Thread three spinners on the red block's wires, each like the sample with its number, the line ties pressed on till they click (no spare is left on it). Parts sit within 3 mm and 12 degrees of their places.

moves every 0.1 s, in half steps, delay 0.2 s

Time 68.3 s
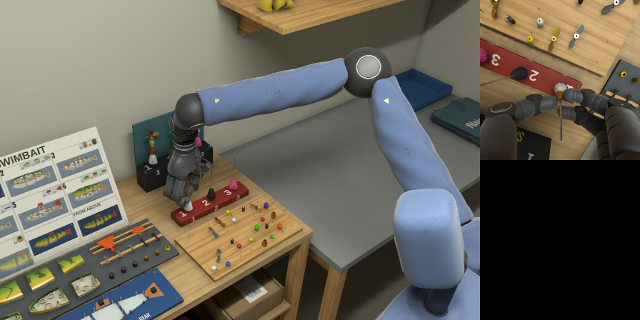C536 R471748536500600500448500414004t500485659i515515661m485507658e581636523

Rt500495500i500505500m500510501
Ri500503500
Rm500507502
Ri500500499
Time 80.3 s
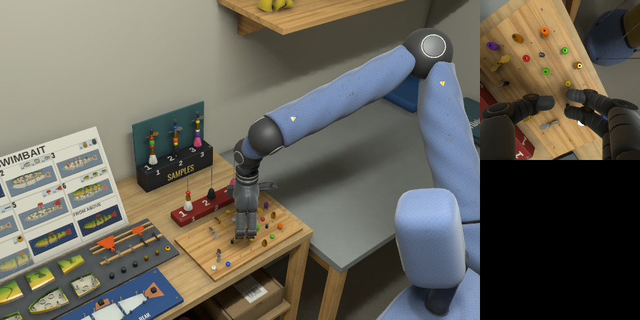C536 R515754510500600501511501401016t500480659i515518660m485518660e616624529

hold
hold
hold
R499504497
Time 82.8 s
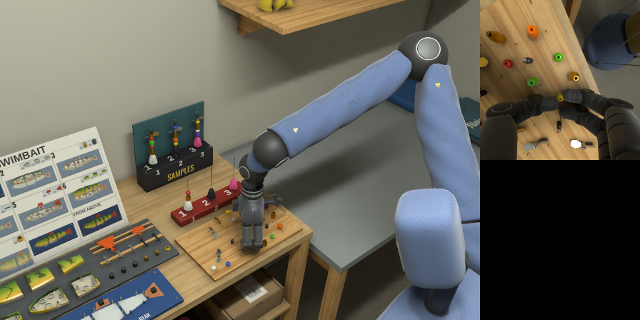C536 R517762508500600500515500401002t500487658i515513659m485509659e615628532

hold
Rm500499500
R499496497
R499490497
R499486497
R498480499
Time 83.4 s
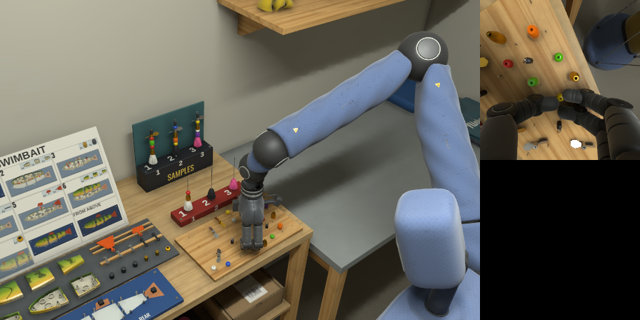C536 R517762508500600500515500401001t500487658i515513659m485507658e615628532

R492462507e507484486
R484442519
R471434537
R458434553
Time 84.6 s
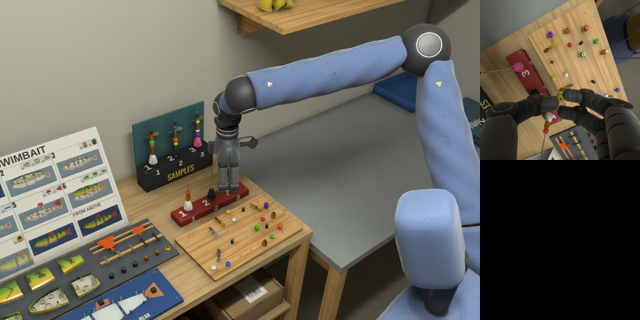C536 R498731533500600499515499401000t500487658i515513659m485507658e609619519

R464492545
R480502526
R491502509
R497500501
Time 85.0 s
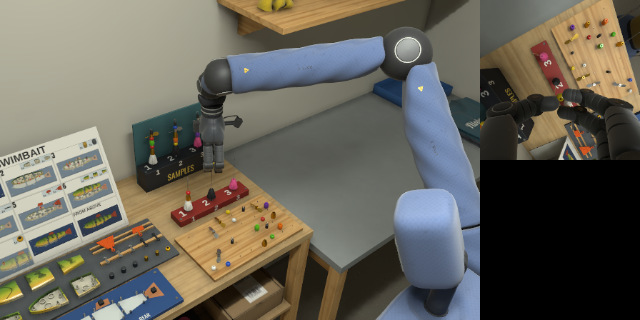C536 R488725546501600499516499401000t500487658i515513659m485507658e598620516

hold
hold
hold
R500502496
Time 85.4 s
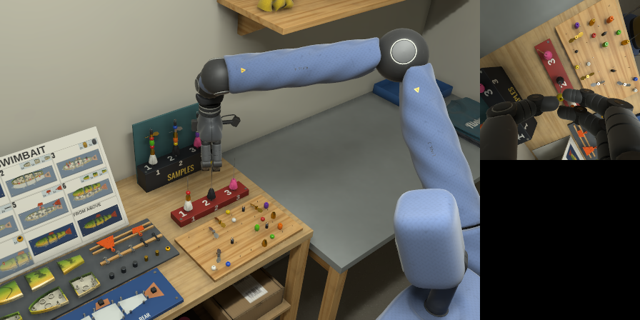C536 R487725548500600500516500401000t500487658i515513659m485507658e597621516

R501506494
R500508496
R500508496
R499508497
R501508498
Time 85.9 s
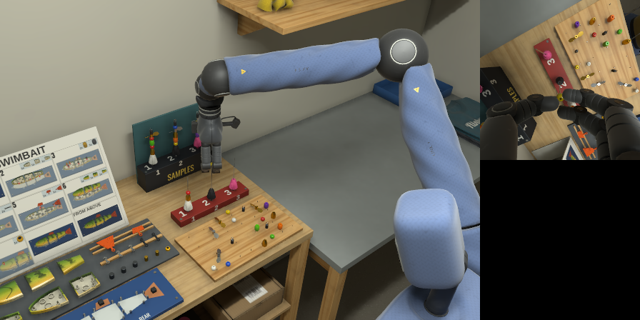C536 R487727547500600500516500401000t500487658i515513659m485507658e597621517

R501506498
hold
hold
hold
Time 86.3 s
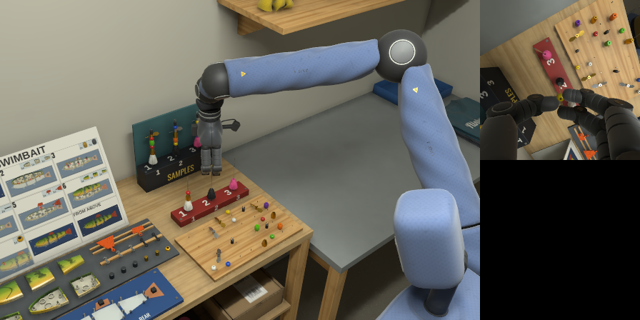C536 R488729547500600500516500401000t500487658i515513659m485507658e597622518

R499506497
R499518497
R499536497
R499550497
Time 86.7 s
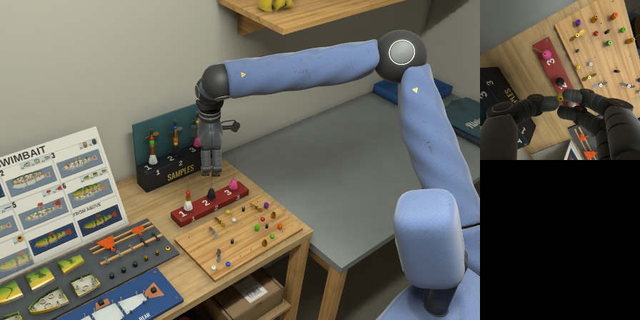C536 R488730547500600500516500401000t500487658i515513659m485507658e597622518

R499560497
R500560496
R500548496
R501532498t500503499i500496499
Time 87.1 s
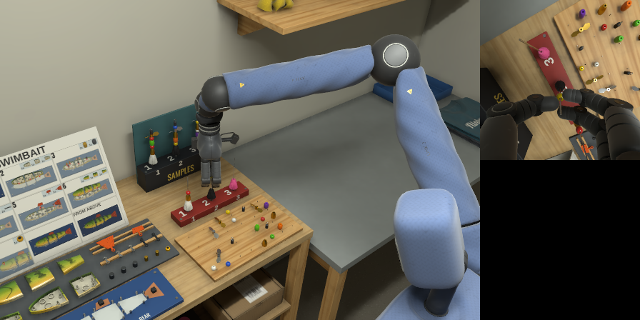C536 R487742548500600500516500401000t500487658i515513659m485507658e596627523

R502514496t500501500i500499500
R499504497t500499500i500501500m500501500
R499498497t500498500i500502500m500502500
Rt500496499i500503499m500504500
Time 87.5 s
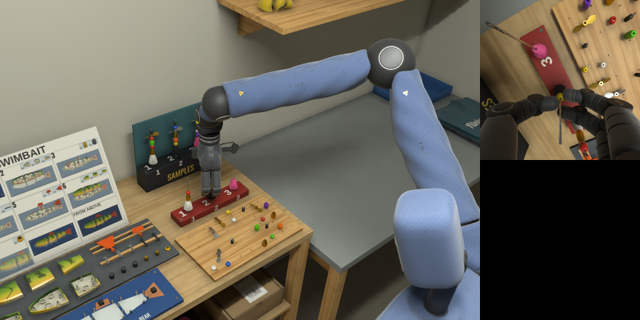C536 R488748547500600500516500401001t500487658i515513660m485507658e595631527

Rt500495500i500504500m500505500
Rt500493500i500507500m500510501
Rt500496501i500504501m500510502
Ri500502500
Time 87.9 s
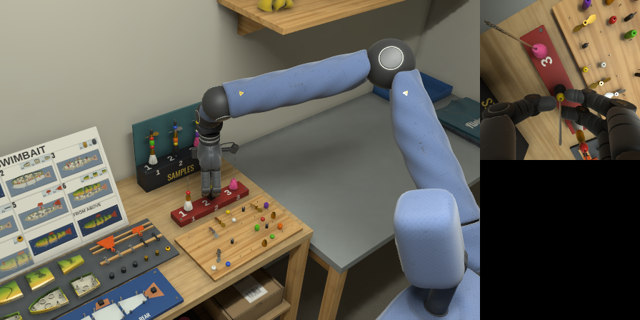C536 R487748547500600500516500401009t500482658i515517660m485511658e595631527

hold
hold
hold
R499486497
R499470497
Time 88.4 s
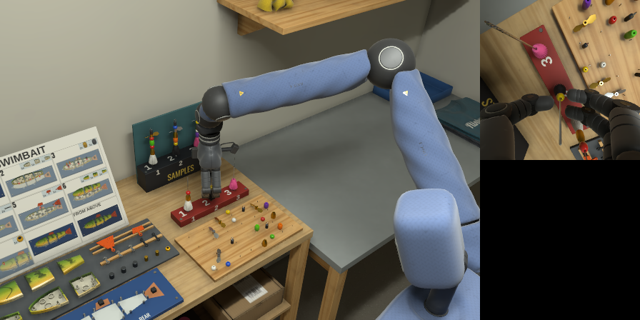C536 R487748547500600500516500401018t500479659i515520660m485519660e595631527

R500446496
R503426495e504470470
R508414493e509462464
R517416488500502500500t500502500e519462467
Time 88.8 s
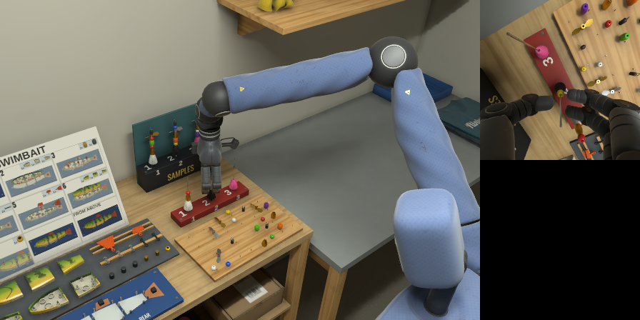C536 R487742547500600500516500401018t500479659i515520660m485520660e596629525

R540440478t500501500i500499500m500499500
R564464470500502500500
R581490462500504500500
R589510457500506500500
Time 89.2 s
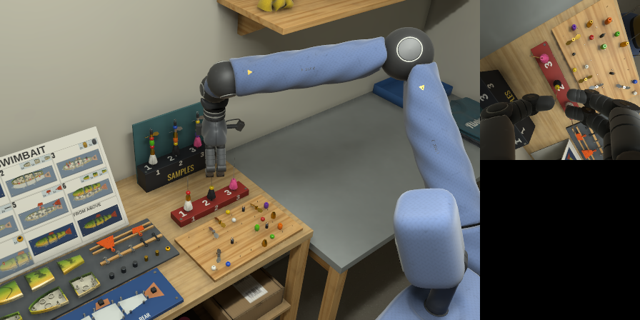C536 R492726545500600501515501401017t500480659i515520660m485520660e602620519

R587534456499506497500e575506529
R580550460499506497500e567512531
R577560462498506499500e562520538
R574562463498506499500e558526540
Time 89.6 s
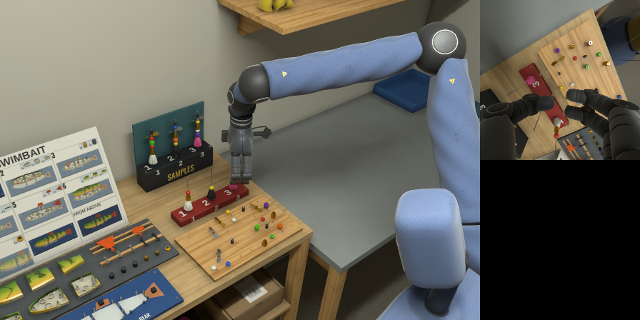C536 R510728537499600501511501401017t500480659i515519660m485519660e621618523

R577564462498508499500e555528538
R575564461498508499500e552528535
R572562462498506499500
R566558466498504499500
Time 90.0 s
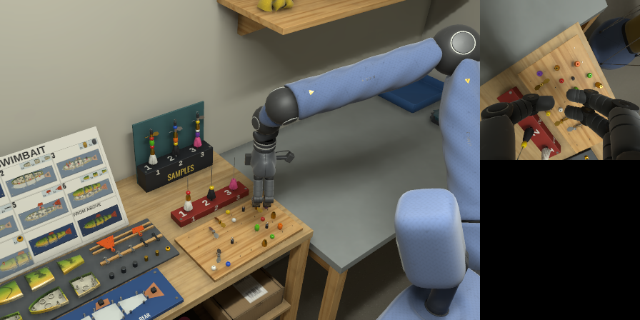C536 R527742530500600501506501400017t500480659i515519660m485519660e634622530

R550542476498504499500
R533526483
R514510489501502498500
hold
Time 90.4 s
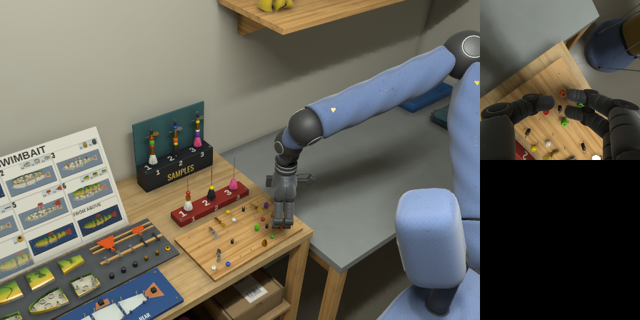C536 R541755523499600500502500400017t500480659i515519660m485519660e644628536

R499498497
hold
hold
hold
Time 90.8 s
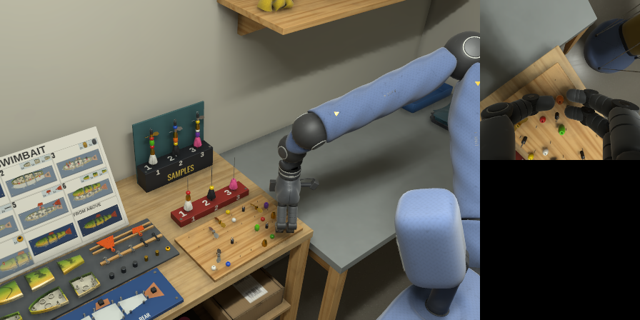C536 R543756522500600501502501400017t500480659i515519660m485519660e644628537

R501502498
R502510496
R502518496e496508507
R499520497
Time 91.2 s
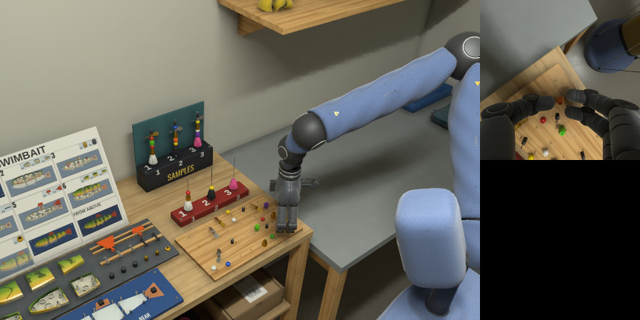C536 R543757522500600500502500400017t500480659i515519660m485519660e644629537

R499516497
R499510497
R499504497
hold
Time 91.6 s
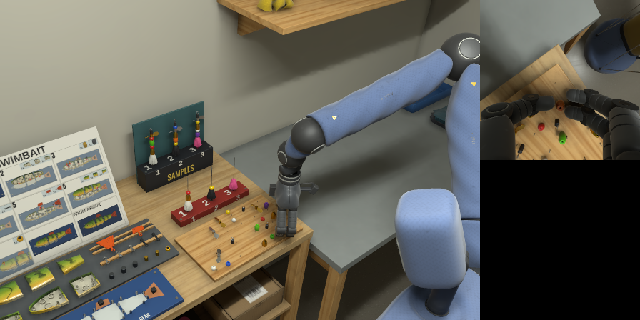C536 R543761522500600500501500400017t500480659i515519660m485519660e643630538

hold
Rt500505500i500495500m500495500
hold
Rm500495500
Rt500503500i500495500m500495500
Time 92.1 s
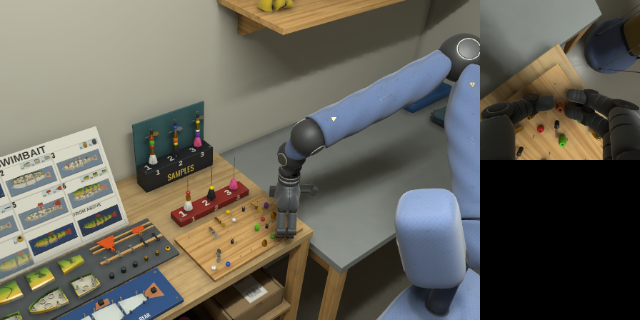C536 R543762522500600500502500400015t500481659i515518660m485518660e643630539

Rt500498500i500495500m500501500
Rm500501500
Ri500495500
Rt500502499i500501500m500498499
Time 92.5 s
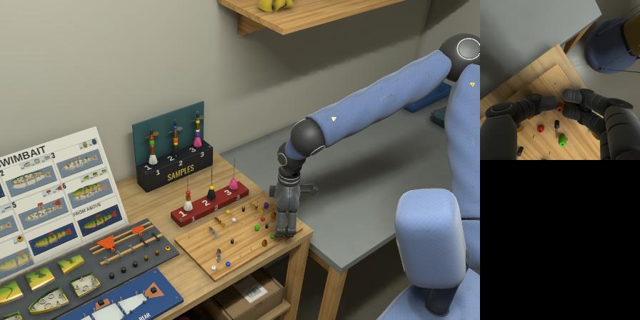C536 R543762522500600500502500400007t500484659i515512660m485514661e643630539

Rt500504498i500500499m500497498
Rt500506498i500499499m500495498
Rt500505498i500497498
hold
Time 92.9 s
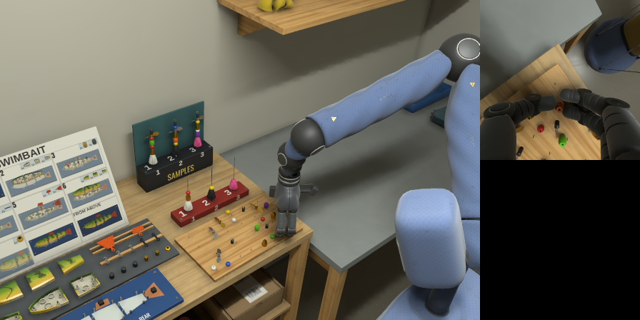C536 R543762522500600500502500400006t500484658i515510660m485515660e643630539

Ri500498499m500494498
hold
hold
R499494497t500504498
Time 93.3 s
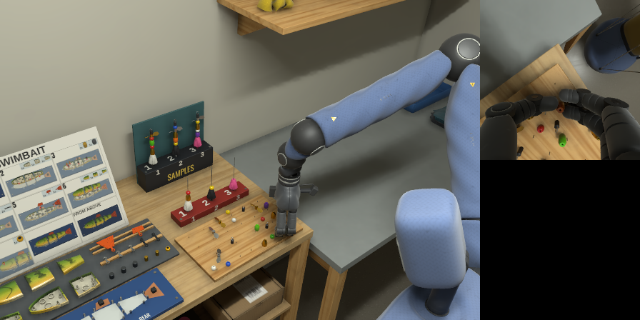C536 R543762522500600500502500400003t500485658i515507658m485514660e643630539

R499490497
R499484497
R496476498
R485458504
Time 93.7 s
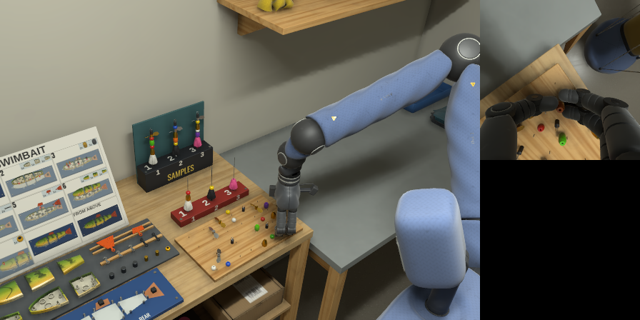C536 R543761522500600500502500400002t500485658i515507658m485514660e643630538

R467442513e490478479
R445434526e470474474
R428434533e452478476
R419438538e442482478
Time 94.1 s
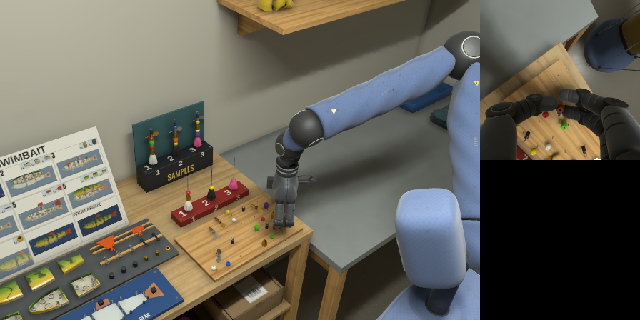C536 R540753524500600500502500400002t500486658i515507658m485514660e643627535

R416438539e436484475
R419438538e435484474
R420440536e434486471
R417440537e428488471
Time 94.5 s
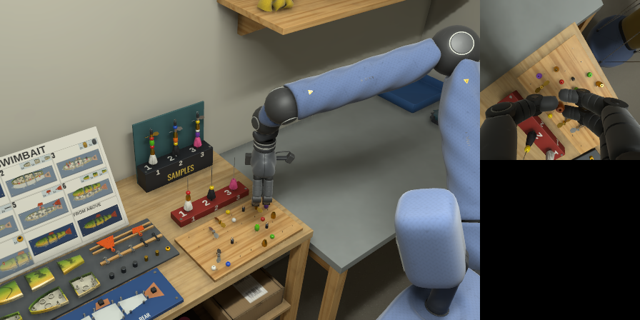C536 R523740532500600500502500400002t500486658i515507658m485514660e631622529

R416444539e422492468
R415456540e416500471
R419476538e415510478
R437492529
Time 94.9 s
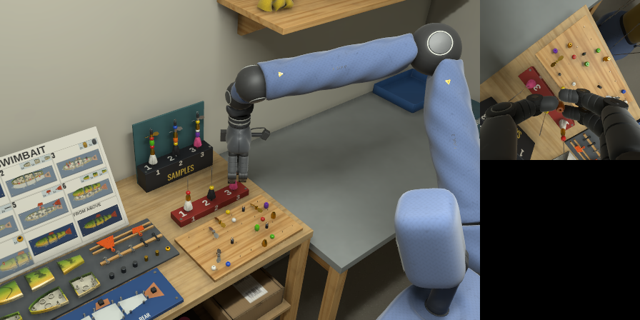C536 R505727541500600500502500400002t500486658i515507658m485514660e615619522

R461502516
R484502505
hold
hold
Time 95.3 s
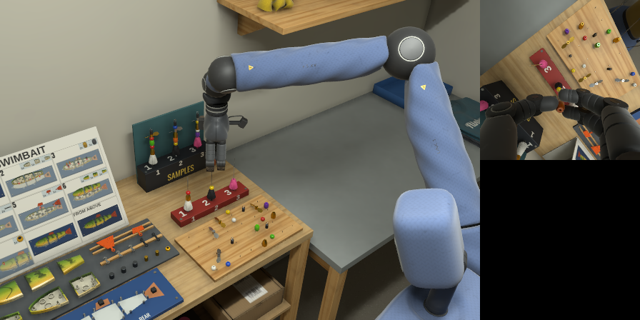C536 R492725547501600500502500400002t500486658i515507658m485514660e601621519

R499498497
hold
hold
R499500497
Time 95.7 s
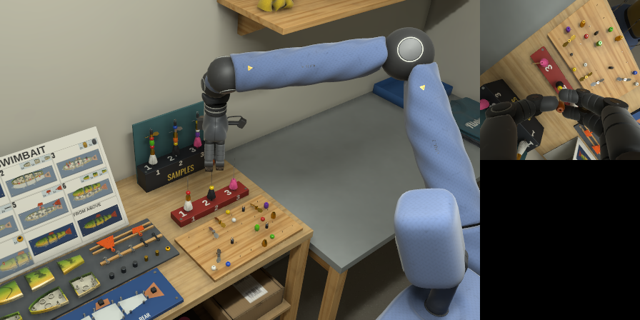C536 R491725548500600500502500400002t500486658i515507658m485514660e601621519

R502504496
R502508496
R500508496
R500508496
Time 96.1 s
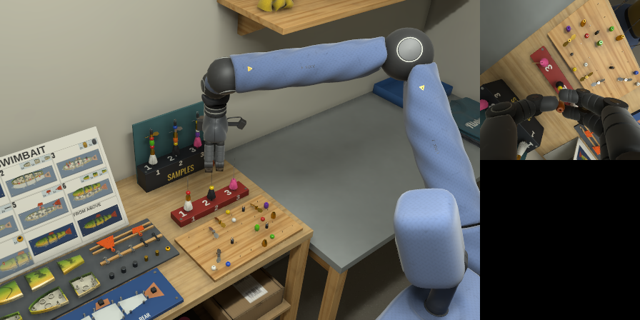C536 R491726548500600500502500400002t500486658i515507658m485514660e601621519

R500508496
R499506497t500503499m500493497
R499502497
hold
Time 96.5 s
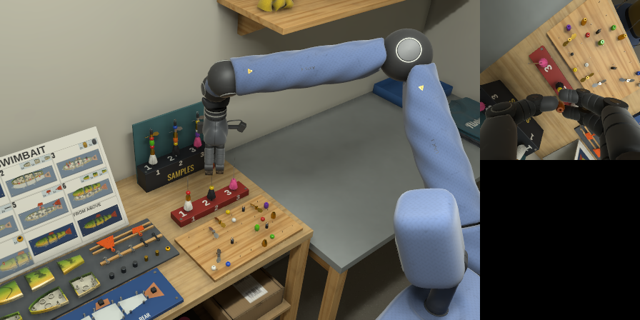C536 R491728548500600500502500400002t500486658i515507658m485514660e601622521

hold
R499510497
R499528497
R499550497
